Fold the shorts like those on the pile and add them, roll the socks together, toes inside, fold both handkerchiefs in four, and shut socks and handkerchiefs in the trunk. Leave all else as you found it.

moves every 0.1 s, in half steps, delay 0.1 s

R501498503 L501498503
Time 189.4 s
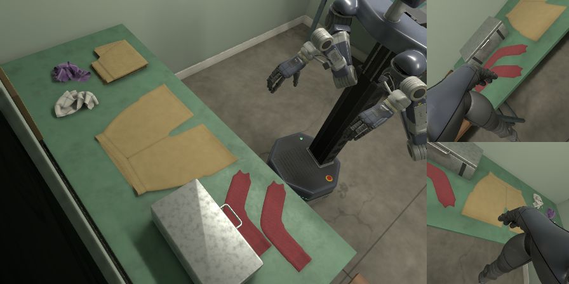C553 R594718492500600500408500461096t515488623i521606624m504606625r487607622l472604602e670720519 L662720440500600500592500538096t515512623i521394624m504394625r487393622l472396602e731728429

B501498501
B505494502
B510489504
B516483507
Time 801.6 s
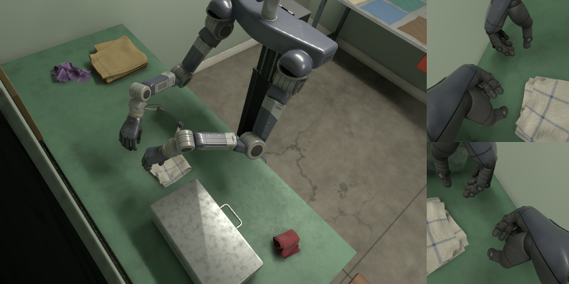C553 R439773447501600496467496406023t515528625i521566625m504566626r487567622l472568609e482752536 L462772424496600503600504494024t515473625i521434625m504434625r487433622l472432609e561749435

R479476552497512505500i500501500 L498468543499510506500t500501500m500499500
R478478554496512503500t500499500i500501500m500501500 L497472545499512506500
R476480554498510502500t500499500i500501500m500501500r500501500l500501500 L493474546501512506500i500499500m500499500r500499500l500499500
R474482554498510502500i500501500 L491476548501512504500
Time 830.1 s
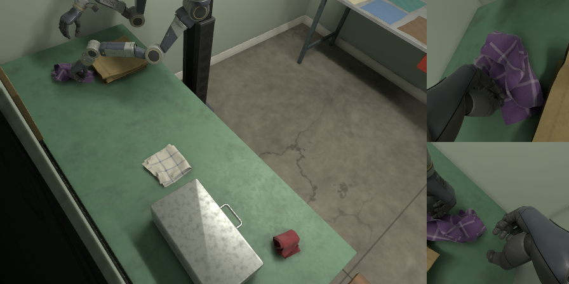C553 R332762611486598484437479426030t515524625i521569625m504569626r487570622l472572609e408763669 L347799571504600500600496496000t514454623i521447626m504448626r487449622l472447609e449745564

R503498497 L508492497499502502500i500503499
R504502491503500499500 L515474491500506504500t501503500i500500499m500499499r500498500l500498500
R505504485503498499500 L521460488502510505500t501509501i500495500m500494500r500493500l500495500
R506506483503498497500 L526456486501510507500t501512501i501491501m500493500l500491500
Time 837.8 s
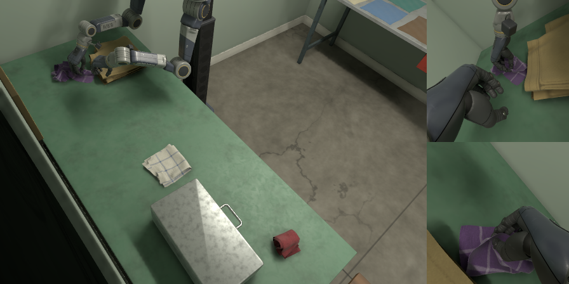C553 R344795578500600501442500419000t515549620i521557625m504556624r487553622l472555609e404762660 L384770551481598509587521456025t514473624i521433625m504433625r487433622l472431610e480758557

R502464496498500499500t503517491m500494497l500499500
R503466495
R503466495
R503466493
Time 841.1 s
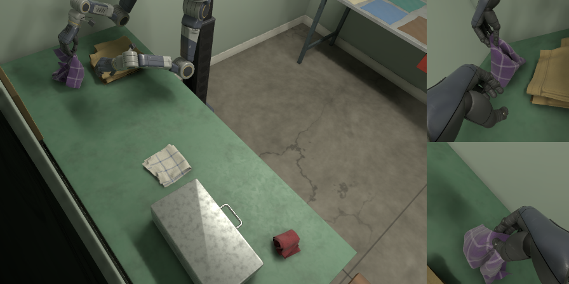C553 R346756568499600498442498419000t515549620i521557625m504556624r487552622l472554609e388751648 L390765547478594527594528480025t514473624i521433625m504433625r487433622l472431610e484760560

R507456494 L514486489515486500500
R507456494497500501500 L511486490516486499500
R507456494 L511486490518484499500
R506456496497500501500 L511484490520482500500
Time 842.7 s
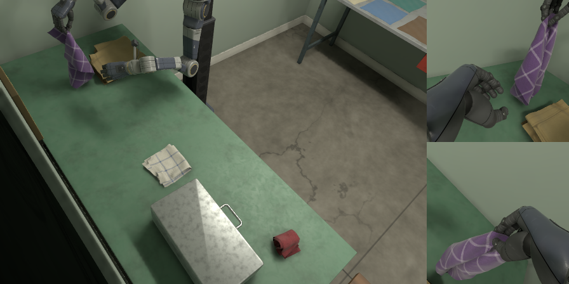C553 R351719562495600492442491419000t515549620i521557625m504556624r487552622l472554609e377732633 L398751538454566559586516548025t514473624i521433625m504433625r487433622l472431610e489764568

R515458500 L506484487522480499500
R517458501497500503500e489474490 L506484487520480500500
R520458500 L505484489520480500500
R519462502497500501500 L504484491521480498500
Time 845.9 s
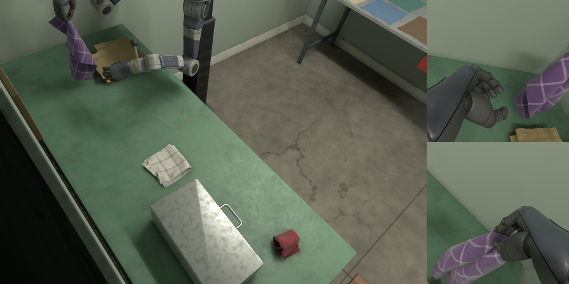C553 R356705561493599489442487419000t515549620i521557625m504556624r487552622l472554609e374723628 L398745534439550562571500570025t514473624i521433625m504433625r487433622l472431610e490764570

hold
hold
hold
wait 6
B500503500
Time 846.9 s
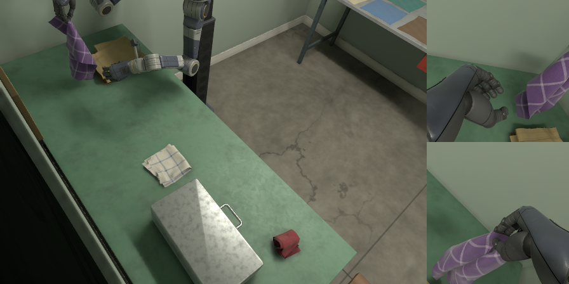C553 R356705561493599489442487419000t515549620i521557625m504556624r487552622l472554609e374723628 L398745534439550562571500570025t514473624i521433625m504433625r487433622l472431610e490764570

B500512500
B500524500
R508498494 B500536501
B500545501
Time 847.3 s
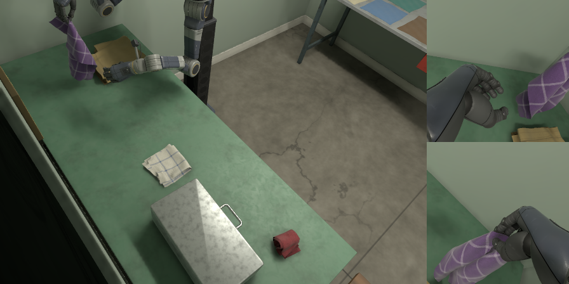C553 R358705559493599489442487420000t515549620i521557625m504556624r487552622l472554609e378723624 L400745531440551562571500570025t514473624i521433625m504433625r487433622l472431610e493764566

R509498492500500503500 B500553501
B500558501
B500560501
B500559501
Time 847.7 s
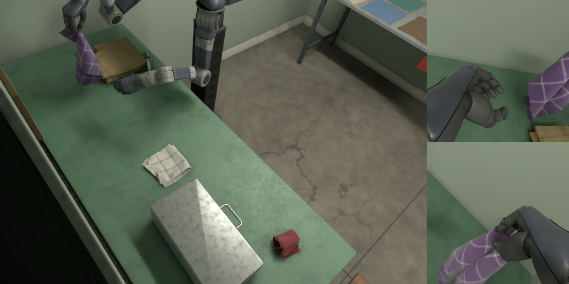C553 R374705540492599489443486419000t515549620i521557625m504556624r487552622l472554609e392723607 L416745512439550562571500570025t514473624i521433625m504433625r487433622l472431610e507764549

B500557501
B500553501
B500547501
B500538501
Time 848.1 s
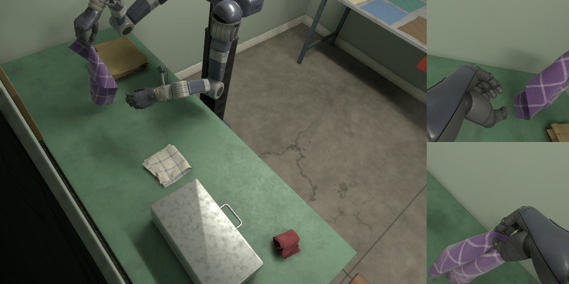C553 R390705520492599489443486419000t515549620i521557625m504556624r487552622l472554609e408723587 L433745492439550562571500570025t514473624i521433625m504433625r487433622l472431610e524764530

B500527500
B500515500
hold
hold
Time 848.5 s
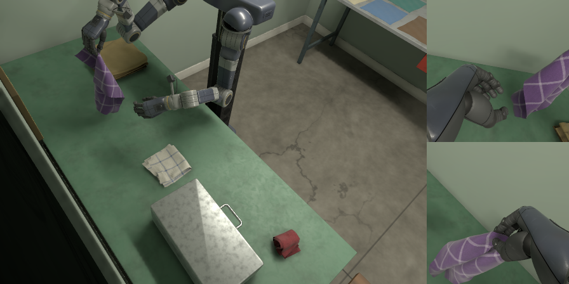C553 R399705509492599489443486419000t515549620i521557625m504556624r487552622l472554609e416724577 L441745482439550562571500571025t514473624i521433625m504433625r487433622l472431610e532764520

hold
hold
hold
hold
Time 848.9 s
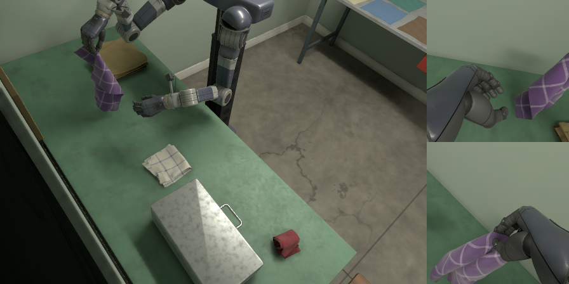C553 R398705511492599489443486419000t515549620i521557625m504556624r487552622l472554609e416723577 L440745484439550561571500570025t514473624i521433625m504433625r487433622l472431610e532764520

hold
hold
hold
hold
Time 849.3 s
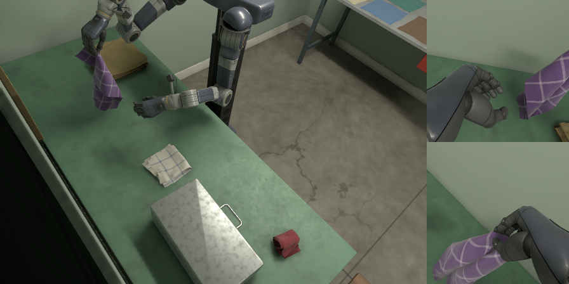C553 R398705510492599489443486419000t515549620i521557625m504556624r487552622l472554609e416723577 L441745483439550561571500571025t514473624i521433625m504433625r487433622l472431610e532764520

hold
hold
hold
hold
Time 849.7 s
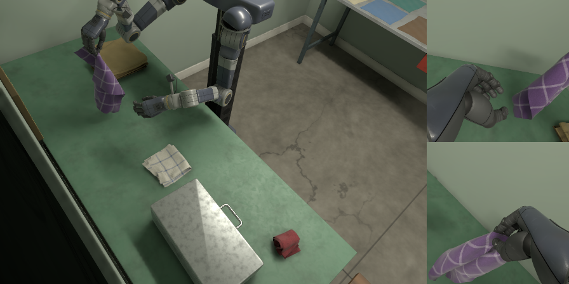C553 R398705510492599489443486419000t515549620i521557625m504556624r487552622l472554609e416723577 L441745483439550561571500571025t514473624i521433625m504433625r487433622l472431610e532764520

hold
hold
hold
hold
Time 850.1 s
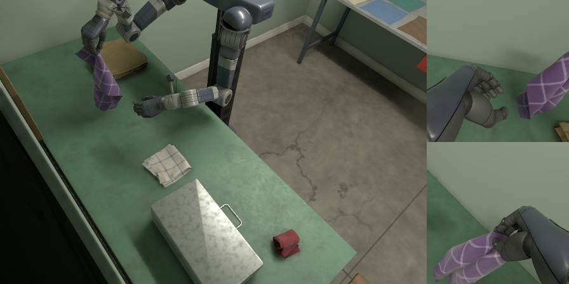C553 R398705510492599489443486419000t515549620i521557625m504556624r487552622l472554609e416723577 L441745483439550561571500571025t514473624i521433625m504433625r487433622l472431610e532764520

hold
hold
hold
hold
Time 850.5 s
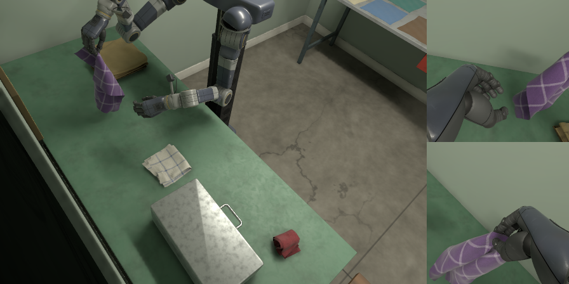C553 R398705510492599489443486419000t515549620i521557625m504556624r487552622l472554609e416723577 L441745483439550561571500571025t514473624i521433625m504433625r487433622l472431610e532764520

hold
hold
hold
hold
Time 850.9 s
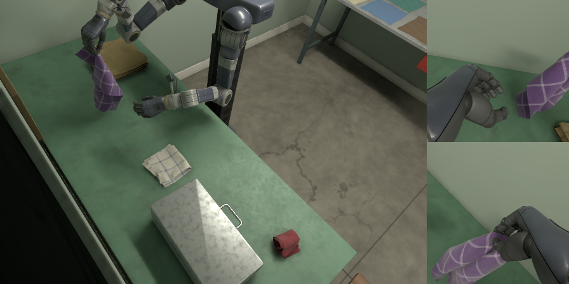C553 R398705510492599489443486419000t515549620i521557625m504556624r487552622l472554609e416723577 L441745483439550561571500571025t514473624i521433625m504433625r487433622l472431610e532764520

hold
hold
hold
hold
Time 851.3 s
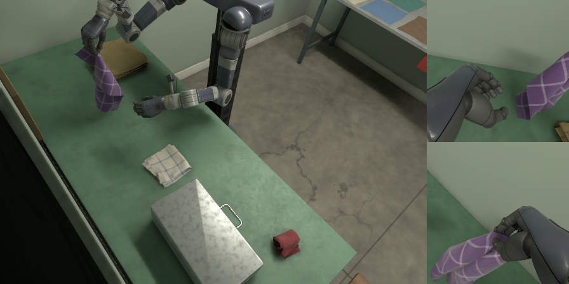C553 R398705510492599489443486419000t515549620i521557625m504556624r487552622l472554609e416723577 L441745483439550561571500571025t514473624i521433625m504433625r487433622l472431610e532764520

hold
hold
hold
hold
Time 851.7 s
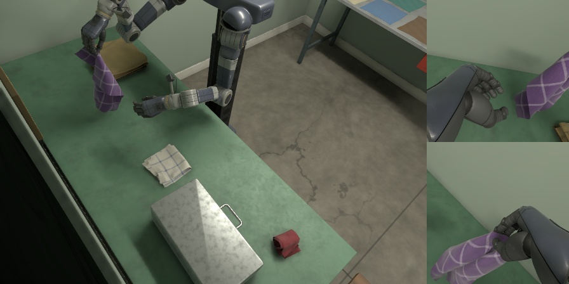C553 R398705510492599489443486419000t515549620i521557625m504556624r487552622l472554609e416723577 L441745483439550561571500571025t514473624i521433625m504433625r487433622l472431610e532764520

hold
hold
hold
hold
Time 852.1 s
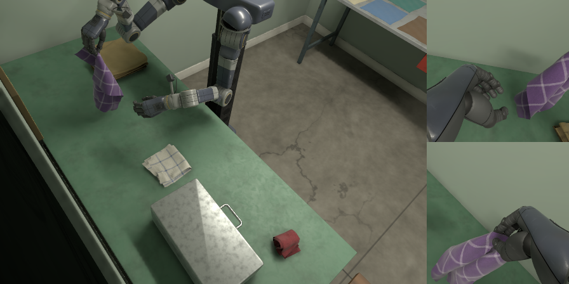C553 R398705510492599489443486419000t515549620i521557625m504556624r487552622l472554609e416723577 L441745483439550561571500571025t514473624i521433625m504433625r487433622l472431610e532764520

hold
hold
hold
R506496500500504500500 L506508505502496504500l500499500
R507492498500508500500 L512520510504490508500
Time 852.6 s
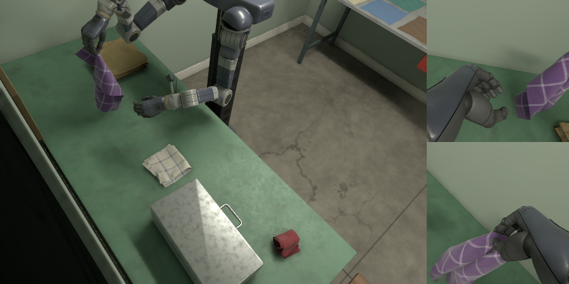C553 R398705510492599489443486419000t515549620i521557625m504556624r487552622l472554609e416723577 L441745483439550561571500571025t514473624i521433625m504433625r487433622l472431610e532764520

R510490498500510500500 L514524514504488511500
R510490498501510498500 L511522515504490511500t501501500i500499500m500499500r500499500
R508490496501510498500 L510522513502490510500
R507492495500510500500 L508522512504490508500
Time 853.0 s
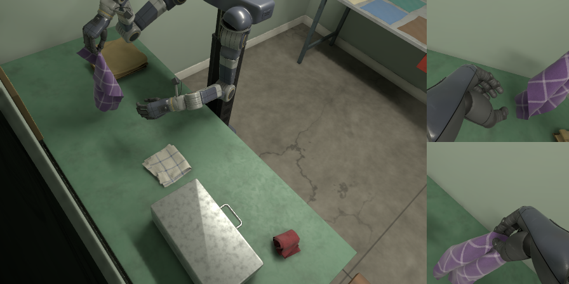C553 R400703509492599490437487424000t515549620i521557625m504556624r487552622l472554609e417722575 L443750485430543557565503576026t515474624i521433625m504433625r487432622l472430610e536766531

R507492498500510500500 L508522512505490510500
R508492496500510500500 L508522512504488511500l500499500
R508490496500510500500 L508522512502488510500
R510492498501510498500 L507522514502490510500
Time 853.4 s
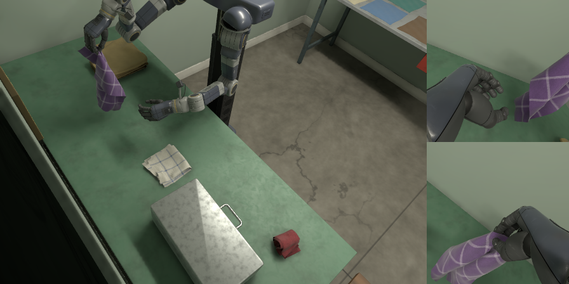C553 R401702508491599491431487429000t515549620i521557625m504556624r487552622l472554609e418719573 L444755487423536552557505582027t515474624i521432625m504432625r487432622l472430610e541766541

R507492498501510498500 L504520511504490511500
R507492498500510500500 L501522511505490510500
R508492496500510500500 L501522511504490508500
R508492496501510498500 L501520511502488510500
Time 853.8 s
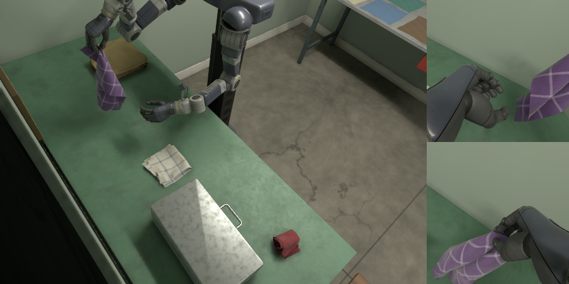C553 R403700507491599492426488434000t515549620i521557625m504556624r487552622l472554609e419717570 L445760489416529547551507586027t515474624i521432625m504432625r487432622l472429609e544765549

R508490496501510498500 L500520513501488511500
R508490496500508500500 L498520514499488510500t500501500i500499500m500499500r500499500
R507492498500508500500e497486497 L497520513499488510500
R507492498500510500500e487476502 L496520515501488508500
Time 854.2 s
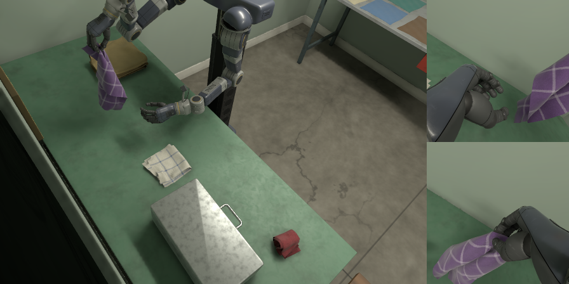C553 R404698505492599493421489439000t515549620i521557625m504556624r487552622l472554609e420714568 L444764491411522539542510590028t515475624i521432625m504432625r487431622l472429609e548764556

R507490498500510500500e477468512 L493520518501488508500
R507492498501508498500e470458517 L493520518499488510500l500499500
R507492498501508498500e474460515 L493520518499488510500
R507492498500510500500e481468513 L493520518501490508500
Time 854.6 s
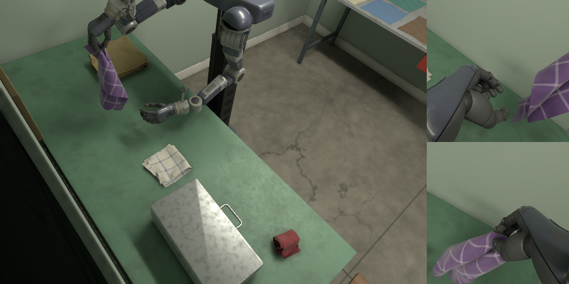C553 R405697505492600495417490445000t515549620i521557625m504556624r487552622l472554609e415708570 L442768494406515531533512594029t515475624i521431625m504431625r487431622l472429609e550762560

R508492496498510499500e488464505 L493518518499490510500
R508492496500510497500e489466507 L492520519499488510500
R508492496501510498500e492464504 L489520519501488508500
R507492498500508500500e492470506 L490518518501488508500
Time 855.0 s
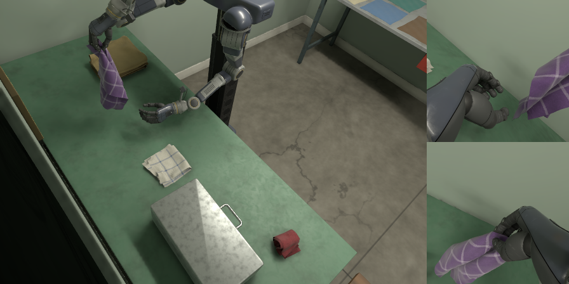C553 R407695503492600496413491451000t515549620i521557625m504556624r487552622l472554609e412700572 L440773498403509523524514596029t515475624i521431625m504431625r487431622l472428609e549761565

R504494501e495482503 L494510510e488496511
R503496503500502500500 Le500500497
hold
R503498500
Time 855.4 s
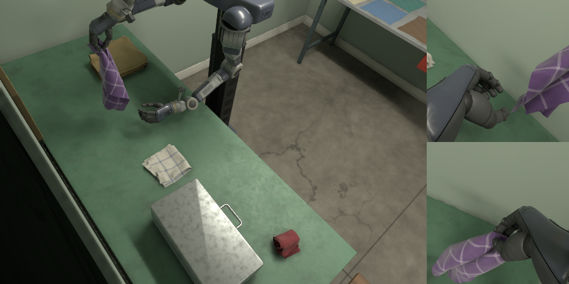C553 R407695503492600496411491454000t515549620i521557625m504556624r487552622l472554609e411696573 L438775499402506518519514597029t515475624i521431625m504431625r487431622l472428609e546760568

hold
hold
hold
hold
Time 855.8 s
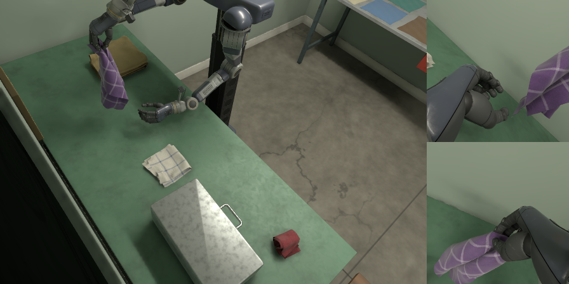C553 R407695503492600496411491454000t515549620i521557625m504556624r487552622l472554609e411696572 L439775499402506519519514597029t515475624i521431625m504431625r487431622l472428609e547760568

hold
hold
hold
hold
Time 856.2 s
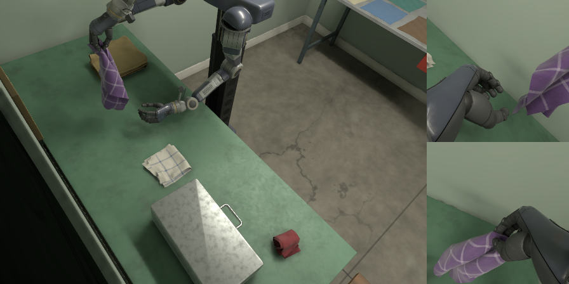C553 R407695503492600496411491454000t515549620i521557625m504556624r487552622l472554609e411696572 L439775499402506519519514597029t515475624i521431625m504431625r487431622l472428609e547760568

hold
hold
hold
hold
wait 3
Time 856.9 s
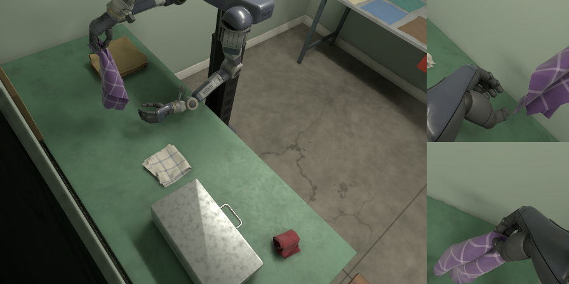C553 R407695503492600496411491454000t515549620i521557625m504556624r487552622l472554609e411696572 L439775499402506519519514597029t515475624i521431625m504431625r487431622l472428609e547760568

hold
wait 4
Le480496514
Le468492525
Le464490524
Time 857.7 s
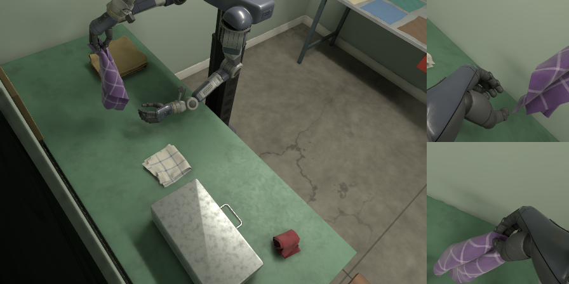C553 R407695503492600496411491454000t515549620i521557625m504556624r487552622l472554609e411696572 L439775499402506519519514597029t515475624i521431625m504431625r487431622l472428609e545759569

Le464488524
Le459488523
Le457486524
L500500503e455484522
